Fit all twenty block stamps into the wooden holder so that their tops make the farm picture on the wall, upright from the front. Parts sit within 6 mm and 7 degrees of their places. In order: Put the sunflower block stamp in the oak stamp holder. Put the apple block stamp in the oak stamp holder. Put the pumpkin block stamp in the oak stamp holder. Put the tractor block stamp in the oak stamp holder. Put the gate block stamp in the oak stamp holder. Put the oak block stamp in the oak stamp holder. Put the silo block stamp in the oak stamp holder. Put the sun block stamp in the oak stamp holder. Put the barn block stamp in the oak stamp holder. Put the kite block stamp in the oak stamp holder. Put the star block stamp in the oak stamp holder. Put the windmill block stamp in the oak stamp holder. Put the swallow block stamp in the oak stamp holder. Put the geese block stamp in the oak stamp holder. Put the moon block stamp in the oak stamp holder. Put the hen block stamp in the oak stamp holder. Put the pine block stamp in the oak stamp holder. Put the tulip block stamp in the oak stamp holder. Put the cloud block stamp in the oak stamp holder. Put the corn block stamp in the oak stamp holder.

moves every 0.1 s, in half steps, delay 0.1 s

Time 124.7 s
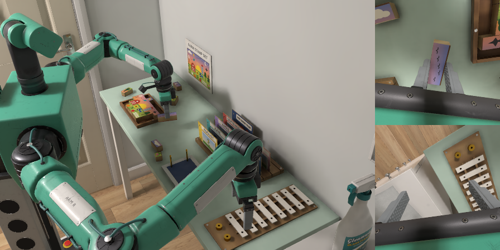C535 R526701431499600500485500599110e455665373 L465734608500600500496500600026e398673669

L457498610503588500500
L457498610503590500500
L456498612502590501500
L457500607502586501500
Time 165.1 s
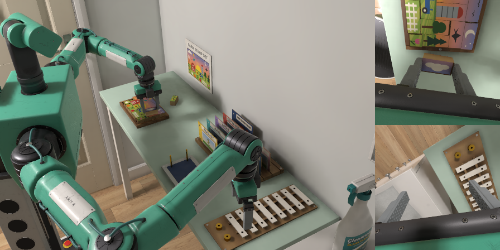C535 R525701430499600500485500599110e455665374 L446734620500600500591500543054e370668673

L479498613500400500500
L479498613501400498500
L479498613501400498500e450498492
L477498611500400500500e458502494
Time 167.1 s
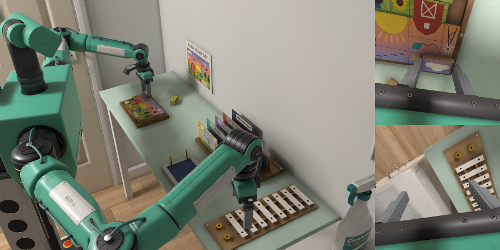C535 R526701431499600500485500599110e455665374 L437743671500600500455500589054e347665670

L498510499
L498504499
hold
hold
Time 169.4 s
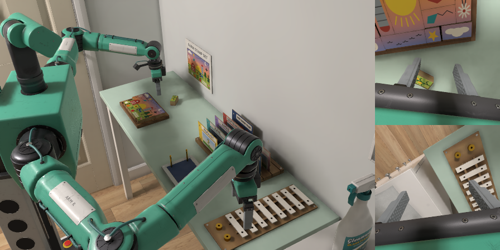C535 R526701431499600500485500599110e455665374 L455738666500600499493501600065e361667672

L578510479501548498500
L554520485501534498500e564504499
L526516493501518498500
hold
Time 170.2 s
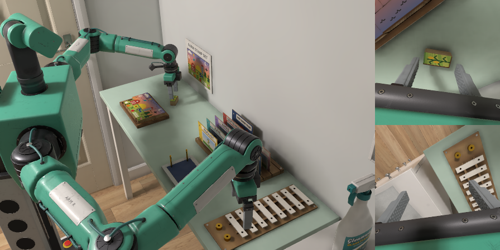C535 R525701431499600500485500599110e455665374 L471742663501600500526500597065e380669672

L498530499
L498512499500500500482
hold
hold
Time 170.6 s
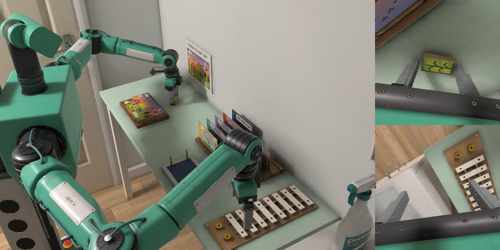C535 R526701431499600500485500599110e455665374 L471748663500600500526500597055e381670672

hold
L498492499
L498462499
L494432498500496500490
L474434499499474502500
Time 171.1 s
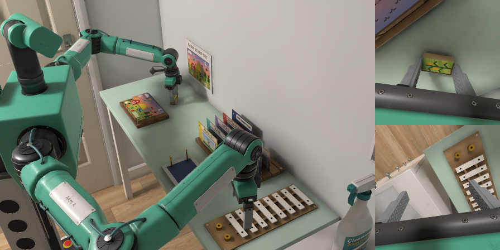C535 R526701431499600500485500599110e455665374 L471745663500600500526500597054e380669672

L455454501500450500500
L432474503500426500500
L417484503500410500500
L411492501498402499500
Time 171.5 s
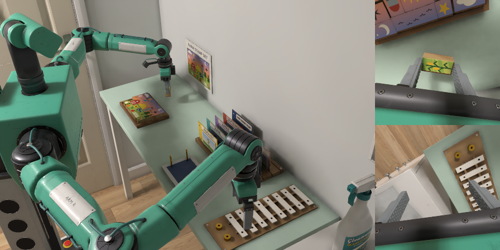C535 R526701431499600500485500599110e455665374 L463734663500600500491500600054e370668673

L411496501498400499500
L412498502499402502500
L412500502499402502500
L411500501498400499500e416494479
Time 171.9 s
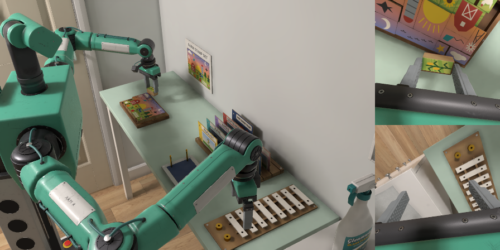C535 R525701431499600500485500599110e455665374 L443734664500600500426500568054e351665671

L409498502498400499500e415498473
L412498502500402500500e418498470
L415500502499404502500e420494467
L429508501499420502500e438494471
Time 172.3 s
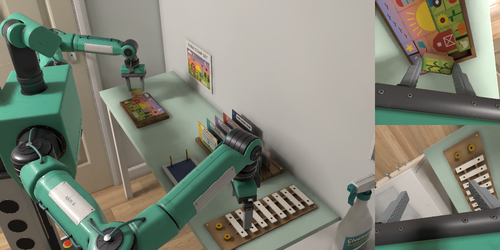C535 R525701431499600500485500599110e455665374 L424734664500600500400500499054e332664665

L446514499500440500500
L470510498500468500500
L489502501500490500500
hold
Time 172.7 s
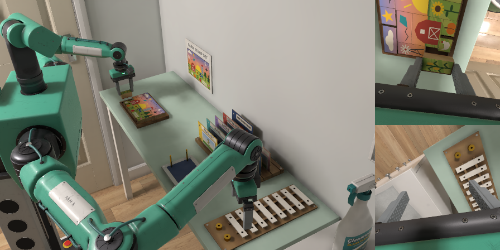C535 R525701431499600500485500599110e455665374 L412736664500600500411500455054e321663659

L500498500
L498500499
L498510499
L498520499
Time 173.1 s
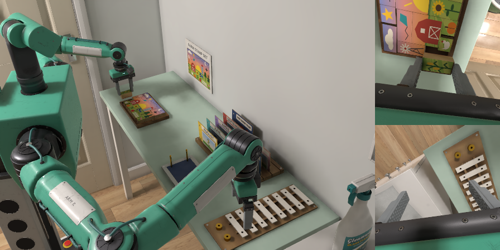C535 R526701431499600500485500599110e455665374 L412736664500600500411500455054e321663659

L500526500
L500526500
L503516497
L505506494
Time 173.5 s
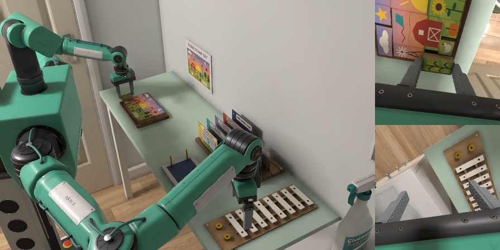C535 R526701431499600500485500599110e455665374 L413742665500600500411500455054e323662660

L505502491
L505500494
L503504497
L501508498
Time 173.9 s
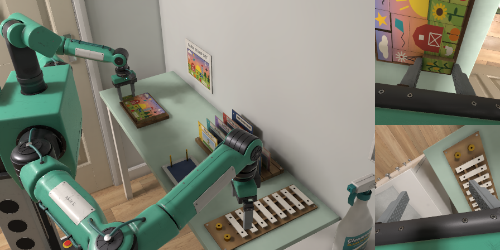C535 R525701431499600500485500599110e455665374 L414743663500600500411500455054e324662661

L500508497
L498506499
L498502499
hold
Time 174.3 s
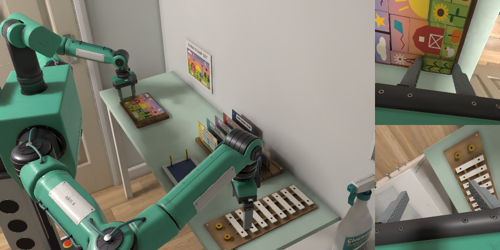C535 R525701431499600500485500599110e455665374 L414745663500600500411500455054e325662662

L498500499500502500500
hold
hold
L498500499500500500510
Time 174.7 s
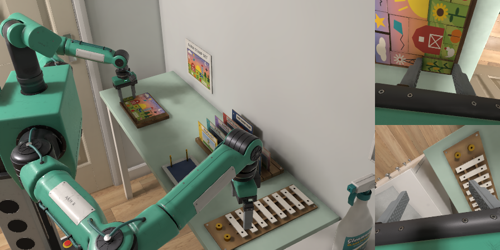C535 R525701431499600500485500599110e455665374 L414745663500600500410500456054e325662662

L498498499500500500504
hold
hold
L498496499
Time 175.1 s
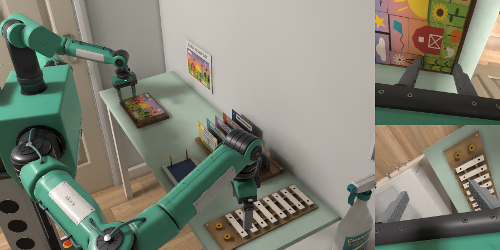C535 R526701431499600500485500599110e455665374 L414745663500600500410500456058e325662662

L498486499
L498470499e493508496
L498448499
L497428497
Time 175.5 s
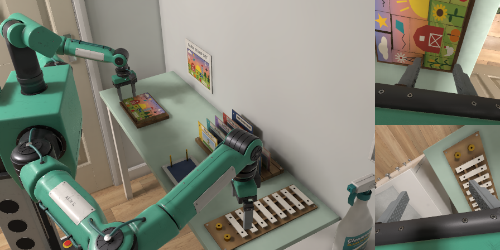C535 R526701431499600500485500599110e455665374 L414742663500600500410500456058e324663661

L497404497
L498390499500500500540e493510496
L498400499500500500540
L498426499500500500540
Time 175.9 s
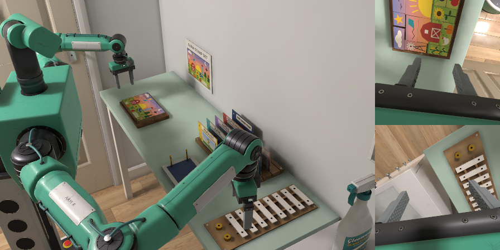C535 R525701431499600500485500599110e455665374 L414723663500600500410500456064e321664659

L498460499500500500524
L498486499
hold
hold
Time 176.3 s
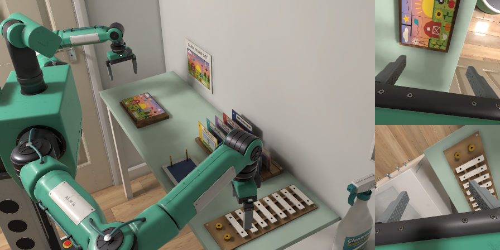C535 R526701431499600500485500599110e455665374 L414713663500600500410500456110e321664659

hold
hold
hold
hold
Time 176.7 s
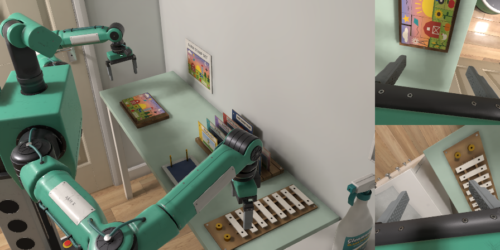C535 R525701431499600500485500599110e455665374 L414713663500600500410500456110e321664659

hold
hold
hold
hold
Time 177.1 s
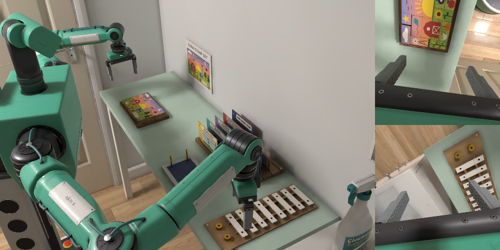C535 R525701431499600500485500599110e455665374 L414713663500600500410500456110e321664659

done
